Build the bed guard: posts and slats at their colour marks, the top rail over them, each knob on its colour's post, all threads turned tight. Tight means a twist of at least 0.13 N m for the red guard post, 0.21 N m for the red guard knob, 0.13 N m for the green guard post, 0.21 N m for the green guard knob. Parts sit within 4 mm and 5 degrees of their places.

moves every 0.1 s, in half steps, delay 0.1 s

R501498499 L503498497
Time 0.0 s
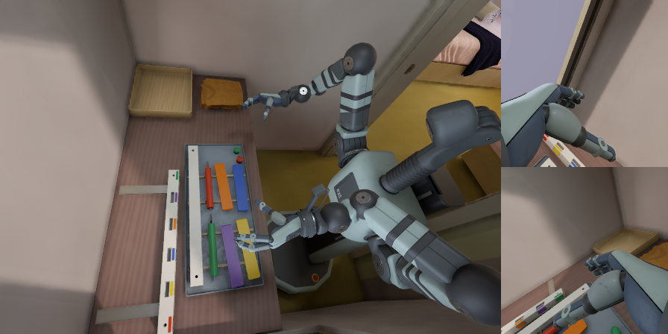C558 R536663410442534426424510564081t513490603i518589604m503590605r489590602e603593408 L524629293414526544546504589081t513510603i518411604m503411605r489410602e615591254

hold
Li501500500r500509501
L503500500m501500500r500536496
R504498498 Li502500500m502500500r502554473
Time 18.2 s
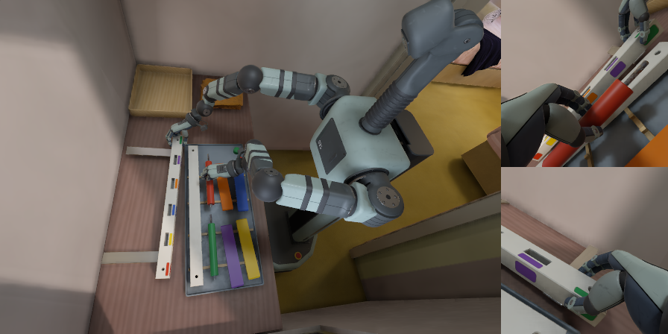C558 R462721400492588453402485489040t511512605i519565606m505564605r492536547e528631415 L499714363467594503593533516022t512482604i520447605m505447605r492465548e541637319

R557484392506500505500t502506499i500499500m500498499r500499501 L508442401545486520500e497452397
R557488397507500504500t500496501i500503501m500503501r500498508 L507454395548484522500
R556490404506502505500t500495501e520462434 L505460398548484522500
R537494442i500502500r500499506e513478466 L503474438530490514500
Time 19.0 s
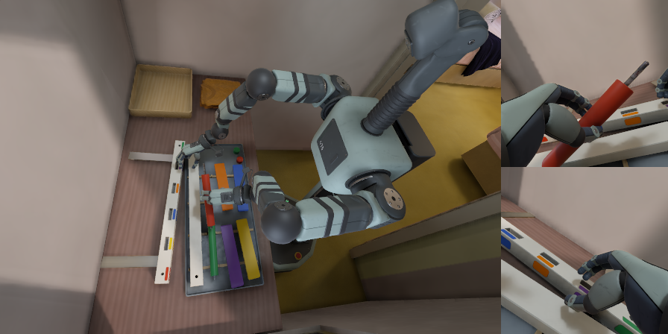C558 R477717373486590458403480488037t513515605i520564605m505564605r492534555e532616393 L498699338447578534582537543022t512482604i520447605m505447605r492464547e542622290

hold
R492500503499502499500
R482502511497504494500t500496500i500504500m500504500
R471504517494504492500t500493500i500507500m500507500
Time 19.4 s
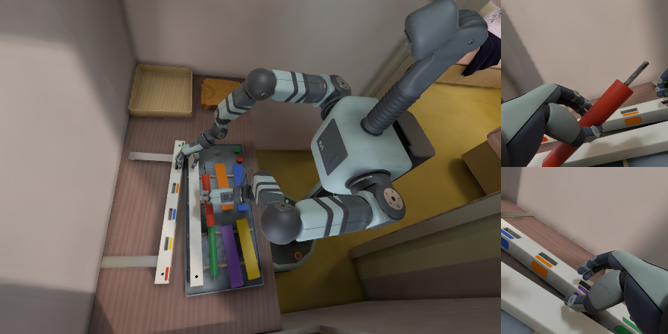C558 R475717373487589457402481489037t513515605i520564605m505564605r492534555e532616393 L499699338447578533582537543022t512482604i520447605m505447605r492464547e542623290

R465506520494504492500t500491500i500508500m500508500 Lm500513495
R463506520494506492500m500506500
R465508517494506492500i500503500
R475512509494504495500
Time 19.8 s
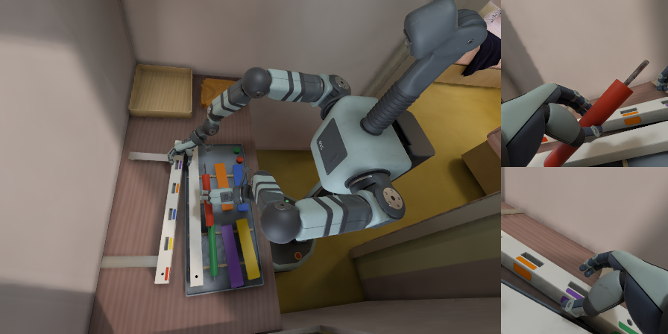C558 R468719377491588454401487494054t513506605i520572605m505572605r492534555e530620398 L498699338447578533582537543022t512482604i520447605m505447606r492464547e542623290

R483518503496504496500
R493522496
R497522492
R501522490
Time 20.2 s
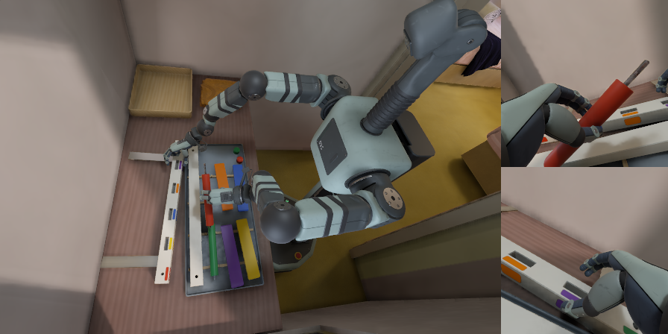C558 R464723378493587451401489496055t513506605i520573605m505573605r492534555e529625402 L498699338447578533582537543022t512482604i520447605m505447606r492464547e542623290

R501522490
R503520491
R501516493
R501508496
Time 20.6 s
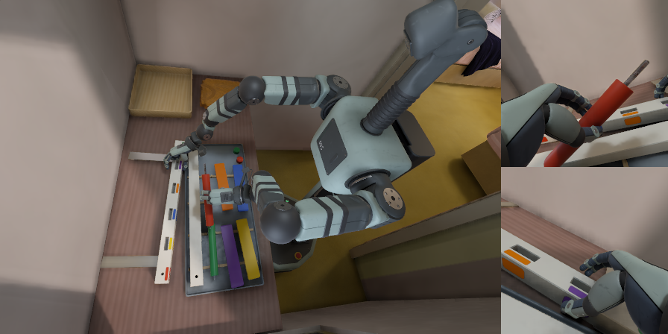C558 R464728376492587451401489496055t513506605i520573605m505573605r492534555e529630401 L498699338447578533582537543022t512482604i520447605m505447606r492464547e542623290

hold
hold
Rt500501500i500498500m500498500
Rt500504500i500495500m500495500
hold
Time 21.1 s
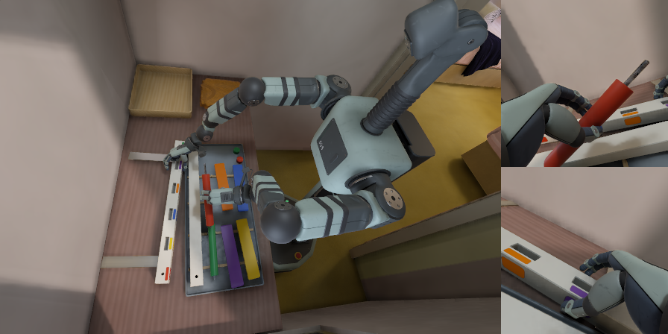C558 R464729375492587452401489496054t513506605i520572605m505572605r492534555e529631401 L498699338447578533582537543022t512482604i520447605m505447606r492464547e542623290

Rt500504500i500495500m500495500
Rt500499500i500495500m500495500
Ri500495500m500495500
Ri500495500m500495500
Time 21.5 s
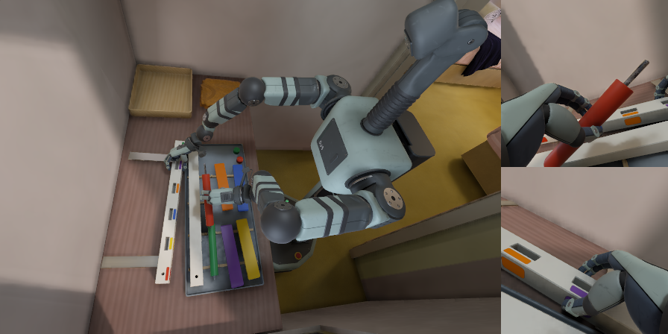C558 R464729375492587452401489496046t513508605i520566605m505566605r492534555e529631401 L498699338447578533582537543022t512482604i520447605m505447606r492464547e542623290

Ri500495500m500495500
Ri500495500m500495500 Lt504473491i498513496
Ri500500499m500495500
Rt500509499i499496499m500496498
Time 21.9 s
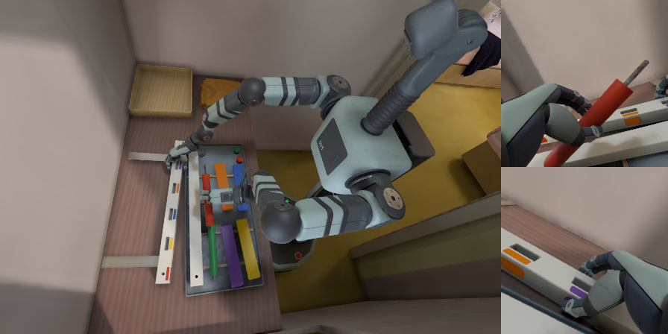C558 R464729375492587452401489496042t513507605i520561606m505561606r492534555e529631401 L498699338447578533582537543023t512482604i520447605m505447606r492464547e542623290

Rt501520498i499491498m500492497r500500498
Rt502528495i499486497m500488495
hold
Rt502529493i499485496m499486495r500500498
Rt502529494r500500498
Rr500500498
Rr500500498
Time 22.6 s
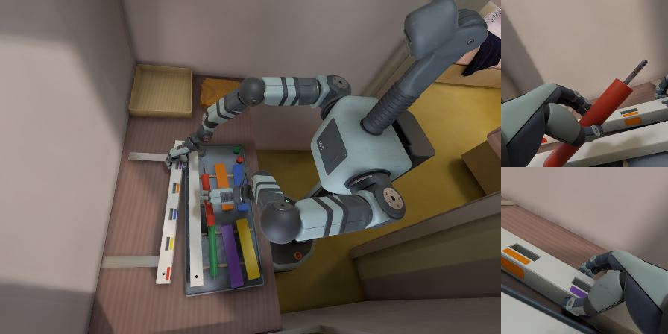C558 R464729375492587452401489496038t513509605i520560605m505559605r491534553e529631401 L498699338447578533582537543022t513482604i520447605m505447606r492464547e542623290

hold
R496498504499498499500
R490496510497494500500r500500498
R485496516497494500500
R484496518497494500500
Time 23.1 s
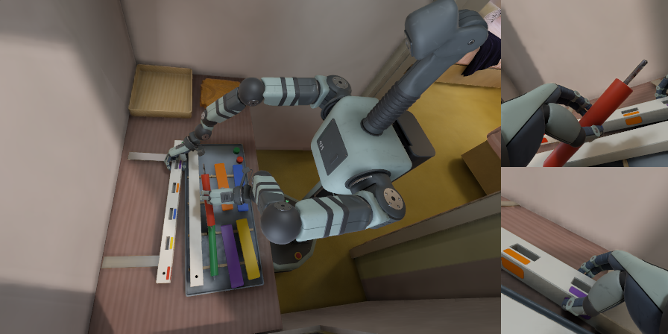C558 R463729376494587451401490493038t513509605i520559605m505559605r491535551e529632402 L499699338447578533582537543022t513482604i520447605m505447606r492464547e542623290

R485496516499494501500i498486497m500488496r500501498
R489496512
R495498506497498503500
R497500506499498501500t501529493r500501498 Lt501473491
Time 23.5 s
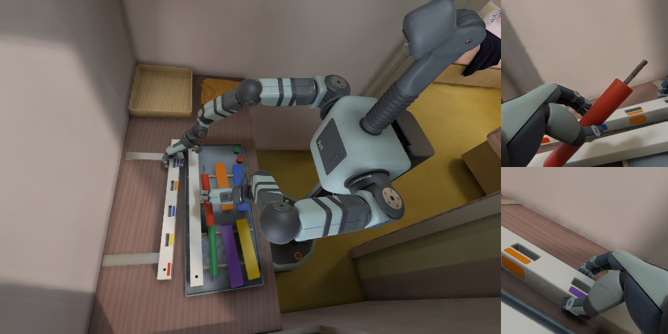C558 R460730379496587450401490490038t513509605i520560605m505559605r491536549e528637406 L498699338447578533582537543022t513482604i520447605m505447606r492464547e542623290

R500500503t501526495i499487497m500489496
Rt501529493i499486496m500488495
Rt500529493
hold
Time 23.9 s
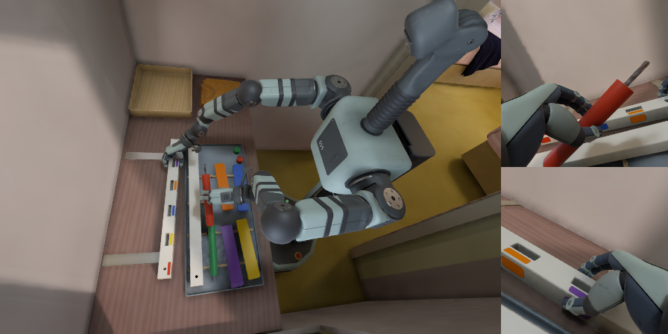C558 R459731379496586449401489490038t514509605i520559605m506559605r491536547e529639407 L498699338447578533582537543022t512482604i520447605m505447606r492464547e542623290

hold
Le503500494
Le505506483
Rt500522496i499490497m499491497 L506496497501500501500e503502479
Rt500508499i500496499m500497499 L506490484510498504500
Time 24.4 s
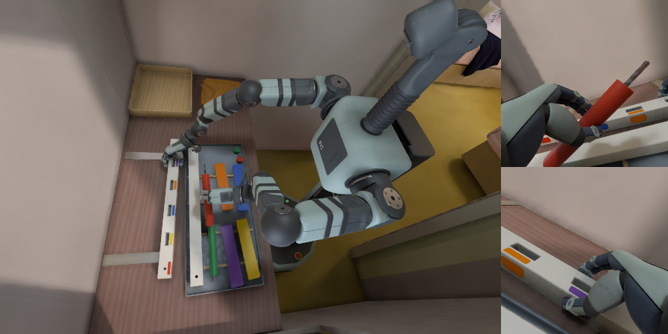C558 R459731379496586450401490490038t513509605i520559605m506559605r491536547e529639407 L498699338447578533582537543022t512482604i520447605m505447606r492464547e543624287

Rt500499500i500501500m500501500 L507482463517494508500
L508472439529490513500
Ri500501500m500501500 L507466416539486517500
Rt500499500 L499460401545484520500
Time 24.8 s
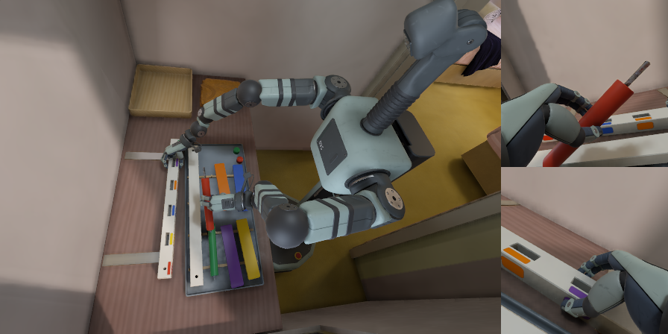C558 R459731379496586450401490490042t514506604i520561605m506560605r491536547e528639407 L499697331442571540579536550022t512482604i520447605m505447606r492464547e544614288

Rt500498500i500503500m500503500 L490462396546482521500
R503496500t500495500i500509500m500509500r500499502 L479468393546482521500
R503494500t499495500i499512500m500513500r500499503 L469478392549482521500t504473491
R503482503t499497500r500498507 L456488397546484521500
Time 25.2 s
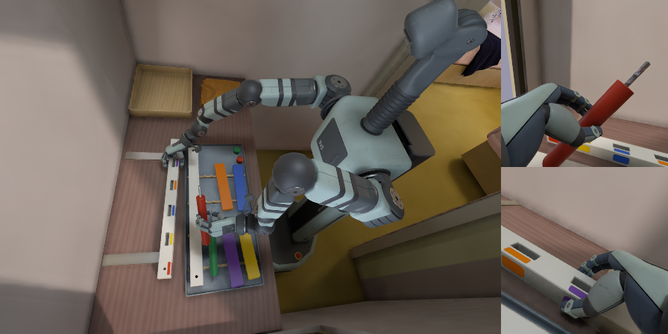C558 R459731379496586450401490490047t514504604i521565605m506564605r491536547e528639407 L496689311428546552567526569022t512482604i520447605m505447606r492464547e545604312

R505466510t499500500 L449498399545484520500
R509450511t500502500 L443504403542484517500
R517442505501500501500t500503500r500500502 L438508408539486517500
R534452472504500504500 L440514423532488516500
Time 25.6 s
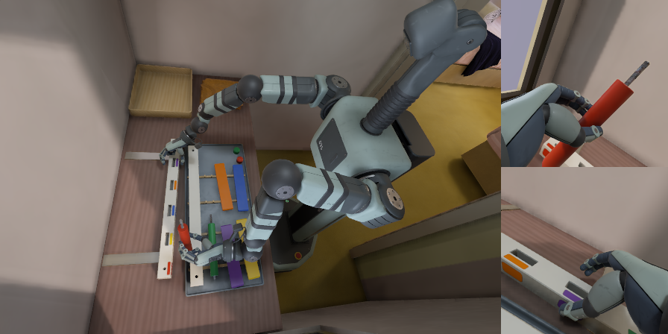C558 R460725381496586450401490490059t513502604i520574605m506574605r491534554e528632407 L485687290418517554556509582022t512482604i520447605m505447606r492464547e541614310

R551470436505500507500 L444524440526490510500
R560484414506500508500 L456528462514494505500
R563490414507500507500e520462440 L470526483506496503500
R565490413507500507500e517462464 L486516498
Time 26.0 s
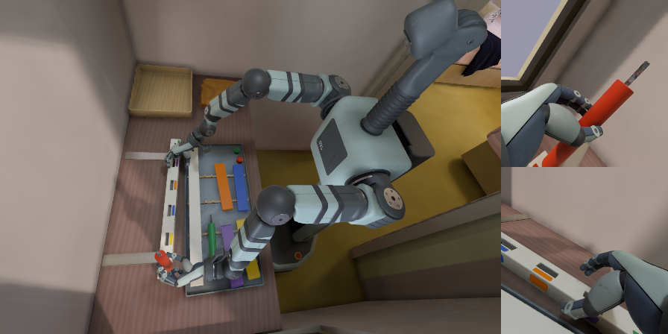C558 R469718370492588453402486489058t513504604i520574605m506574605r491534555e530620397 L472691277414500551551498586022t512482604i520447605m505447606r492464547e540624299

R566490414507500507500e511468488 L497504503
R565488413509500508500e507478495
R565488413509500508500e505490491
R562488413506502508500e505502483
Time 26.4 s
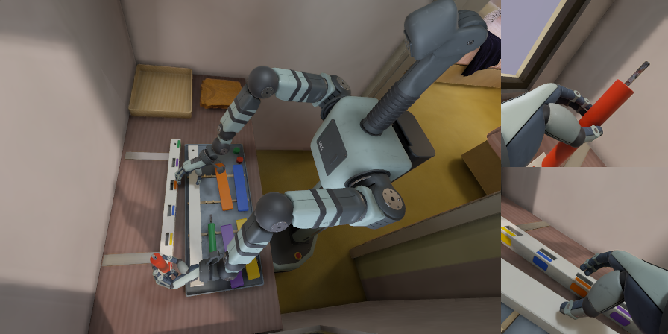C558 R482716352488590458402481489058t513504604i520574605m506574605r491534555e533612392 L470693277413500550550498587022t512482604i520447605m505447606r492464547e540627297

R562490413506502508500e504512481
R565490413507500507500e501526479
R565490413509500508500e498542482
R565490413509500508500e497558483
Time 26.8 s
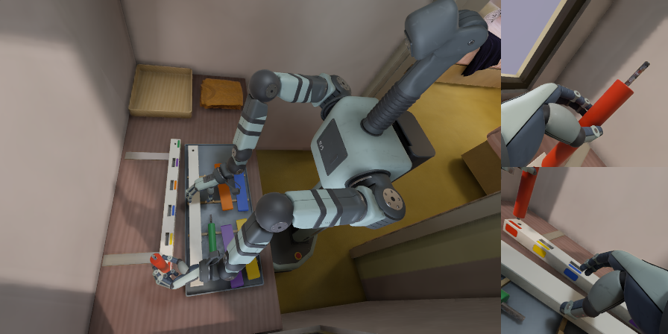C558 R495714333482591462404477488058t513504604i520574605m506574605r491534555e534614388 L470693276413500550550498587022t512482604i520447605m505447606r492464547e540627297

R563490414507500510500e501572479
R559494416506500508500e504580469
R555504420506500508500e516586463
R539522435506500505500e521580465
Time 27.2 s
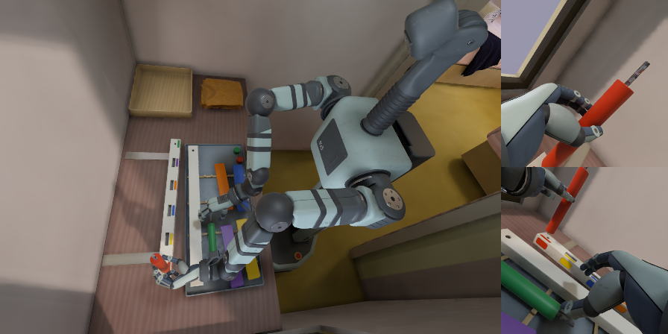C558 R507712315477592467405472487058t513504604i520574605m506574605r491534555e534628383 L470693277413500550550498587022t512482604i520447605m505447606r492464547e540627297

R522540452e520570475
R505544474500500503500e514556491
R498536490e508540500
R499520499e502522504
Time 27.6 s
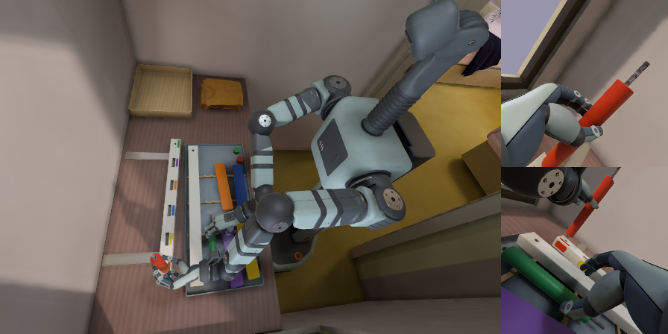C558 R512719304475592471406470487058t513504604i520574605m506574605r491534555e538643378 L470693276413500550550498587022t512482604i520447605m505447606r492464547e540627297

Re500508503
R501498501
hold
hold
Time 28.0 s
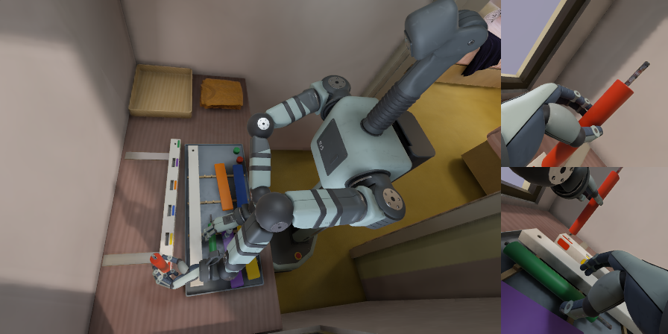C558 R511722304474592470406469487058t513504604i520574605m506574605r491534555e538646378 L470693277413500550550498587022t512482604i520447605m505447606r492464547e540627297

hold
R502498504
L502496507
R502498504
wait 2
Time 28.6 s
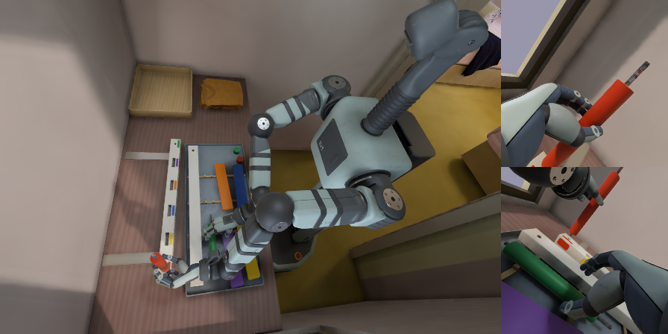C558 R511722304474592470406469487058t513504604i520574605m506574605r491534555e538646378 L470693277413500550550497587022t512482604i520447605m505447606r492464547e540626298

L501498501
R501500501t500504500i500496500m499496500
R500504500t500507500i500493500m499493500 L501500501
R500508500t500505500i500495500m500495500
R499510499t500504500i500495500m500495500e503514503 L502502504
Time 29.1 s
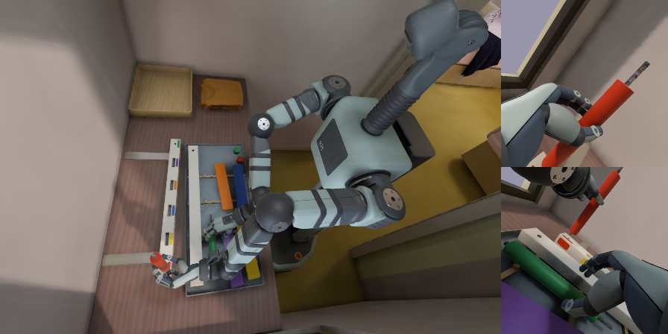C558 R511722304474592470406469487048t513509605i520569605m505570605r491534555e538646378 L470693277413500550550498587022t512482604i520447605m505447606r492464547e540627297

R499510499t500504500i500495500m500495500e502516504 L502502504
R497510500t500504500e503514503 L500502503
R500508500t500501500i500499500m500499500e503510500 L501500501
R500508500t500509499i500495499m500496499r500500499e504510498 L501500501
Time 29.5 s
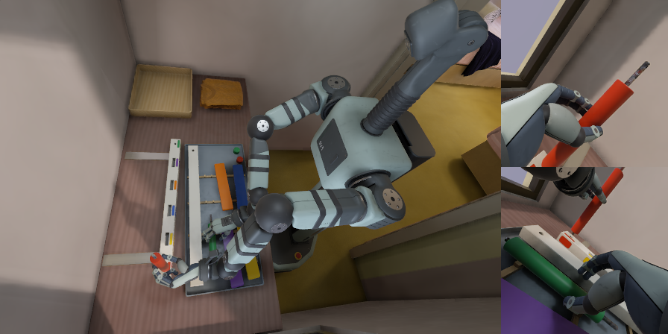C558 R510725303474592471406469487039t513513605i520564605m505564605r491534555e539649379 L470694277413500550550498587022t512482604i520447605m505447606r492464547e540628297

R501510499t500501500i501500500m500499500r500500501e504512498 L503502503500502503500
R500508500m500501500e506514500 L500500503
R500508500t500498500i500502500m500501500 L500500503
R499510501m500501500 L500500503
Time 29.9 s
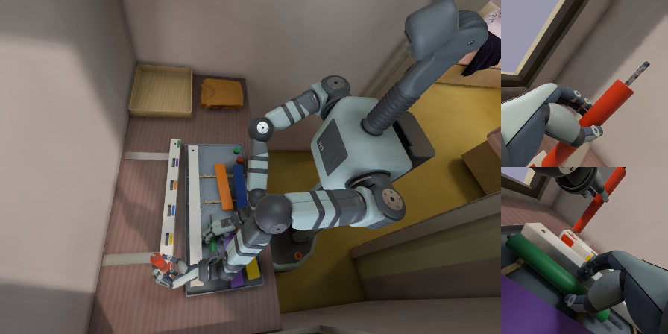C558 R510727303474592471406469487036t513515604i520564605m505564605r491534556e539651379 L469695277414499550550498586022t512482604i520447605m505447606r492464547e540629297

R500510500 L503502503
R500510500e506514500 L501502501
R501508499 L501502501
R500506500 L500504503
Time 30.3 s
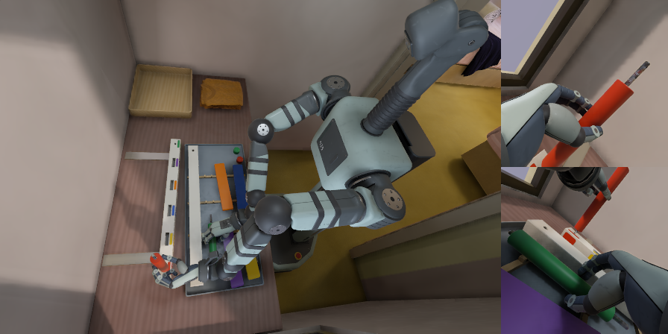C558 R509730302474592471406469487037t513515604i520564605m505564605r491534556e540653378 L469695277414499550550498586022t512482604i520447605m505447606r492464547e540630297

L502506504
L503508503
L503506503
L501506501
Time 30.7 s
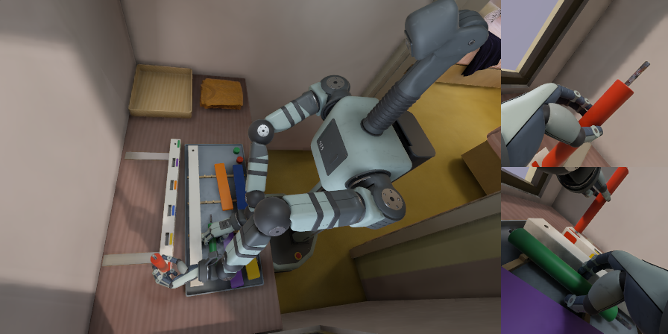C558 R509730302474592471406469487037t513515604i520564605m505564605r491534556e541653378 L469697277414499550550498586022t512482604i520447605m505447606r492464547e540631297

L501506501
L503504503
hold
hold
Rt500503500i500498500m500497500 L503500503t502485496i499508497m500507497
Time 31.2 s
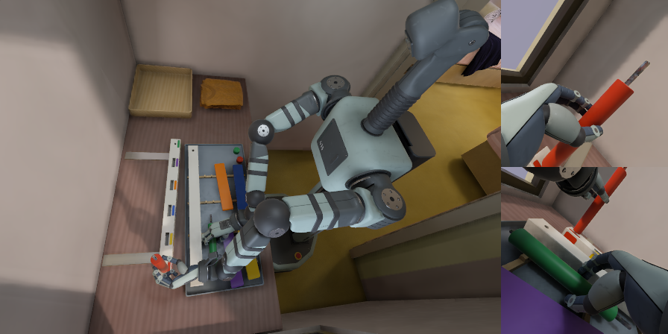C558 R509730302474592471406469487037t513515604i520564605m505564605r491534556e541653378 L469698277414499550550498586022t513482604i520447606m505447606r492464547e540633296

Rt500505500i500496500m500495500 Lt500499500i500501500m500501500
Re500508506 Lt500501500i500499500m500499500
Rt500504500i500496500m500495500 L503500503
Rt500503500i500496500m500495500 Lt499500500i499500500
Rt499503500i500496500m500495500 Lt500501500i500499500m500500499
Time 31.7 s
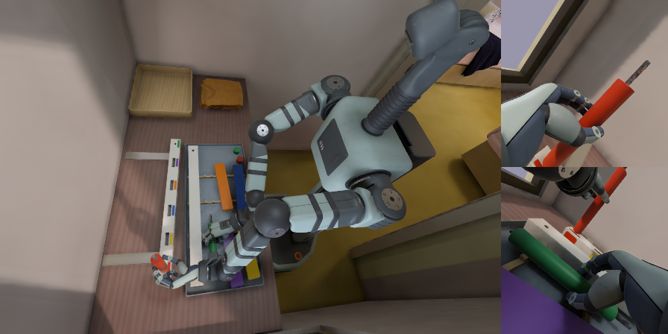C558 R509730302474592471406469487028t513520604i520560605m505559605r491534556e541654379 L469699277414499550550498586026t513483604i521445606m506445606r492464547e540633296

Rt499499500i500501500m500499500 Lt500504499i500496499m500496499
Rt500509498i500497499m500496498r500500499 Lt500506500i500490499m499490499r500501504
Rt502519494i499492498m500491496r500500497 Lt500507500i500489499m499487499r500502505
Rt503526491i499488497m499487495 Li500491500m500491500r500502507
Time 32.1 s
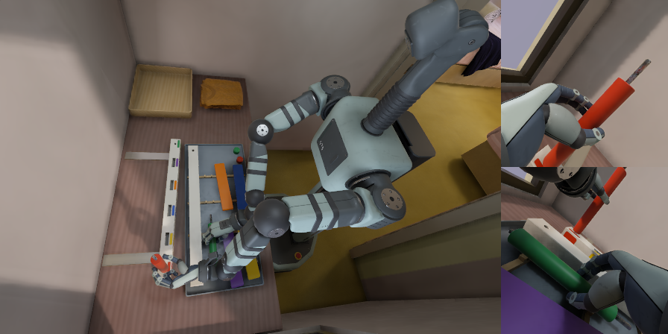C558 R509730302474592471406469487026t513520604i520559605m505558606r491534556e541654379 L469699277414499550550498586034t513487604i520441605m506440605r492465547e540633296

Rm499487495 Lt500502500
Ri498487497m499486495r500500498 Lt500499500r500500503
Rr500500498 Lr500500502
Rr500500498
